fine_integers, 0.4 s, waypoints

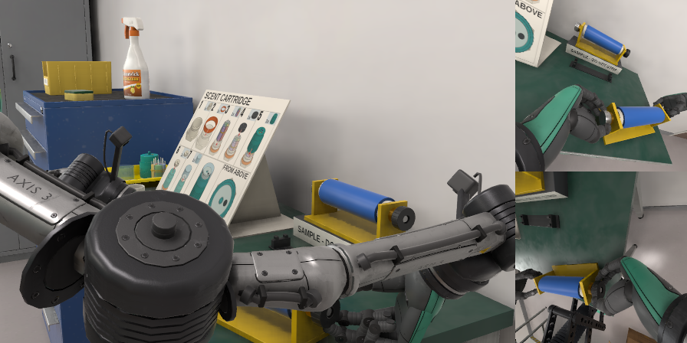R 465 -404 56, -49 84 -24, 46 2 -89, 30, tips 14 23 124, 23 67 125, 6 68 126, -10 43 56, -22 42 51. L 455 -157 59, -4 -87 -50, -98 -5 17, 24, tips 15 -25 124, 21 -64 126, 4 -64 125, -12 -58 122, -27 -60 109. Base. Camera 5 -769 342, 67 72 -20, 73 -68 0
46475,-40405,5631,-16121,-8261,722,2954,1388,2334,12421,2340,6729,12542,555,6846,12589,-972,4256,5572,-2189,4153,5084,45481,-15724,5854,16612,-14337,7828,2381,1508,-2522,12446,2136,-6402,12600,402,-6404,12527,-1225,-5776,12178,-2724,-5969,10925,0,0,0

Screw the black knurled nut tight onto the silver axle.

46351,-40531,5727,-16291,-10687,-2000,3321,1409,2073,12444,2354,6995,12571,560,7101,12640,-987,4204,5596,-2155,4153,5082,45460,-15743,5852,16591,-14350,7837,875,1746,-5417,11449,1986,-4280,11768,399,-5653,12227,-1227,-5769,12179,-2726,-5963,10926,1,-3,-4
